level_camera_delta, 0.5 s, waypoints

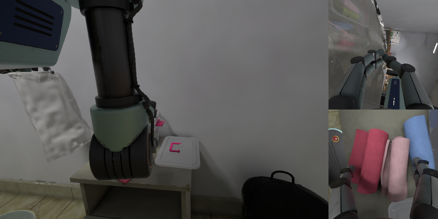R -166 344 615, -37 92 15, 24 -6 97, 126, tips 0 -73 145, 12 73 146, -12 73 147. L -470 -14 678, 97 25 -2, 25 -97 -1, 0, tips 0 5 147, 12 -6 148, -12 -6 148. Base. Camera 388, -1 23 97, 100 6 0

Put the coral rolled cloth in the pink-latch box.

R499520501500500500494t500505500i500495500m500497500 L500500500t500480489i500515493m500516492 B500500500
